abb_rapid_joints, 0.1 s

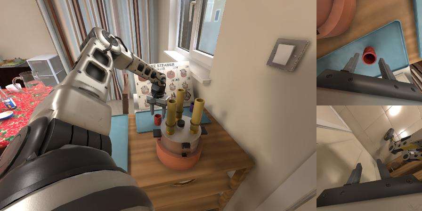R joints 83 117 -73 133 -80 96 -25, 211 -431 194, 0 0 -100, -66 75 0, 44. L joints -50 121 8 75 -53 55 17, 415 538 70, 0 0 -100, -46 89 1, 58. Torso joints 377. Base. Head 55 33. Camera 91 73 491, 48 69 -54, 82 -57 0
T_ROB_R: MoveAbsJ [83.1,117.4,-73.0,133.2,-80.1,95.9,-24.5], vmax, fine, tool0;
T_ROB_R: g_MoveTo 44.2;
T_ROB_L: MoveAbsJ [-50.0,120.6,8.0,75.2,-53.4,55.0,17.0], vmax, fine, tool0;
T_ROB_L: g_MoveTo 57.6;
Set_torso [377.3];
Set_base [0.0,0.0,0.0];
Set_head [55.0,32.5];

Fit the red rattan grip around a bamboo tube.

T_ROB_L: MoveAbsJ [-54.1,120.8,9.4,74.2,-52.7,52.6,16.6], vmax, fine, tool0;
